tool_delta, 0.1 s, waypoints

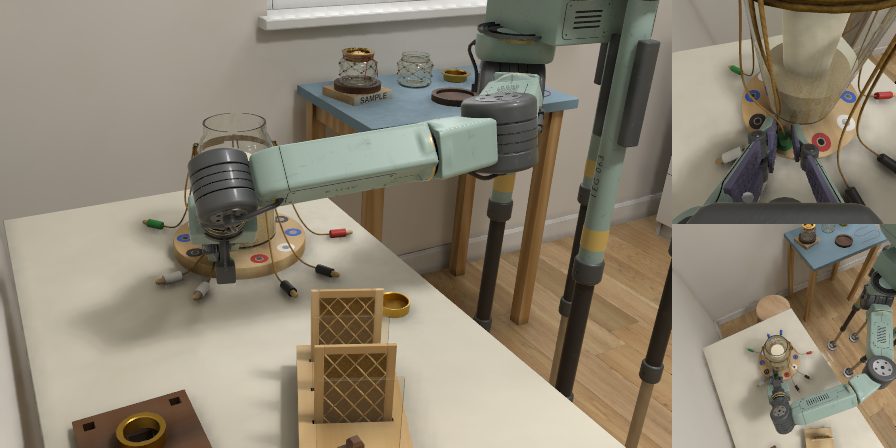R -154 471 888, -14 67 73, 98 2 17, 18. Base. Camera 522, 1 44 90, 100 -2 0

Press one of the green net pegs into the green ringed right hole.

R503499482499500501499 B500499500
